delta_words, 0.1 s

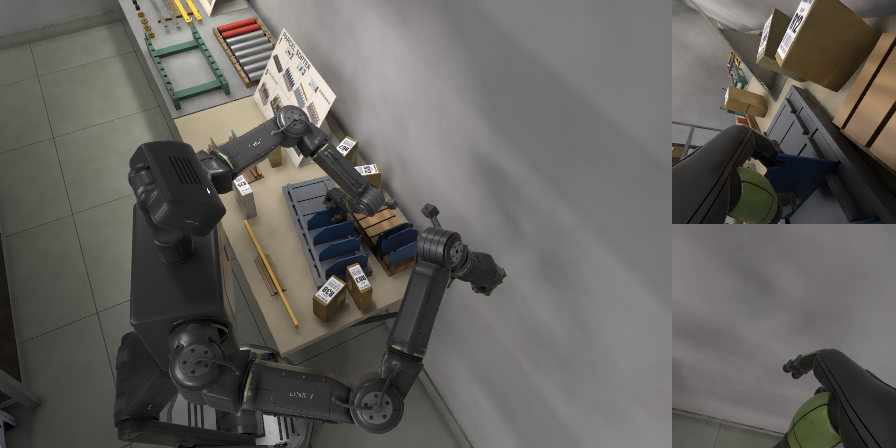R 296 950 540, 0 100 0, 98 0 21, 96, tips 15 -12 123, 23 106 124, 6 106 125, -10 40 66, -21 39 60. L 8 1245 950, -43 90 -7, 28 5 -96, 12, tips 15 -33 124, 24 -60 125, 7 -60 125, -10 -43 57, -22 -41 52. Base. Camera 1326, 1 81 59, 100 -1 0

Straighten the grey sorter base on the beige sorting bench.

R right 0t500500500i500500500m500500500r500500500l501500500 L right 1 up 7 open 14t500507500i500493500m500493500r500502507l501502506
